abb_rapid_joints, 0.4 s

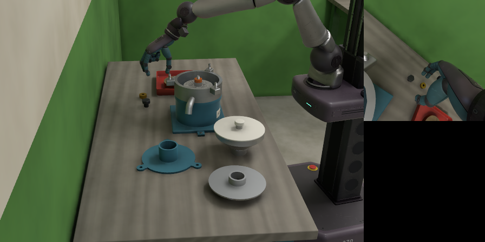R joints -14 38 -41 77 44 41 -31, 684 -100 136, 0 0 -100, 99 -12 0, 56, tips 15 11 124, 24 82 125, 6 82 126, -10 40 66, -22 39 60. Torso joints 490. Base. Camera 996 1455 784, -22 -85 -48, -97 25 0
MoveAbsJ [-14.0,38.1,-40.8,76.7,43.9,40.7,-31.5], vmax, fine, tool0;
g_MoveTo 55.6;
Set_thumb [14.6,11.4,124.5];
Set_index [24.3,82.0,125.3];
Set_middle [6.5,82.0,125.5];
Set_ring [-10.0,40.2,65.9];
Set_little [-21.6,39.1,59.6];
Set_torso [489.6];
Set_base [0.0,0.0,0.0];

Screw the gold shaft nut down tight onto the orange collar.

MoveAbsJ [-4.3,50.3,-36.9,67.8,48.5,37.1,-31.3], vmax, fine, tool0;
Set_thumb [14.6,11.7,124.5];
Set_middle [6.5,81.9,125.6];
Set_ring [-10.0,40.2,66.1];
Set_little [-21.6,39.6,59.0];
Set_base [-0.1,0.1,0.0];
